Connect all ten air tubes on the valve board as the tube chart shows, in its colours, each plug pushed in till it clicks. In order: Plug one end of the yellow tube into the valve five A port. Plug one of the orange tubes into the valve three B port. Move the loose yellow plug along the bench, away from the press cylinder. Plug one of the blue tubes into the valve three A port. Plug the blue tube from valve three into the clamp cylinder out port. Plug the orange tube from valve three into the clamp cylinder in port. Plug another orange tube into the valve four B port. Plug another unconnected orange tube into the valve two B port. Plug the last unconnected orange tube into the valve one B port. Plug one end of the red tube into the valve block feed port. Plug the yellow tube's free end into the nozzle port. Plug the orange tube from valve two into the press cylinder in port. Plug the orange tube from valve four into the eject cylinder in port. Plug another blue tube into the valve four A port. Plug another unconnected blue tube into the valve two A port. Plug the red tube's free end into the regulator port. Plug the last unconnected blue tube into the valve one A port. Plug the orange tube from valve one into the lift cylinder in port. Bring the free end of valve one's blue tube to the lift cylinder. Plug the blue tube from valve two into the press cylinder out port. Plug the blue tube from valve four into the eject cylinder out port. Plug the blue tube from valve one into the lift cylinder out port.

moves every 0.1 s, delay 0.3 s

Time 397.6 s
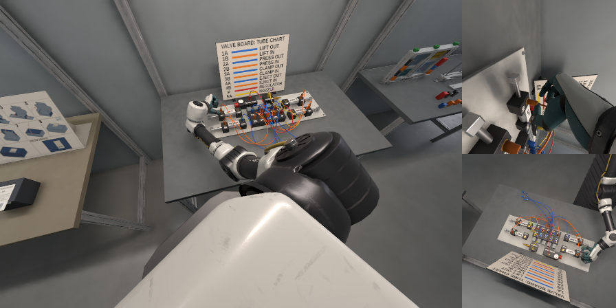C560 R482650405570564531459500591010t517529607i518565607m506543574r490540567l478539559e503616303 E455560

R503483470
R503488478
R502493488
hold
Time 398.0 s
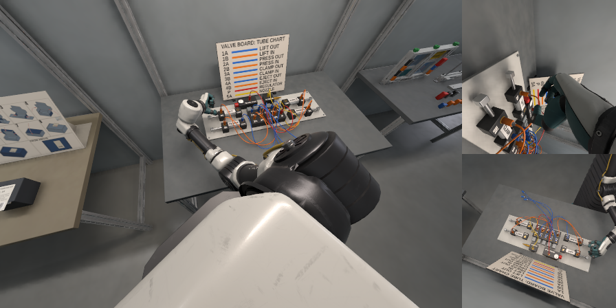C560 R480641393569565532459499591010t517529607i518565607m506543574r490540566l478539559e504621294 E455560

hold
hold
R500498498
R500498498
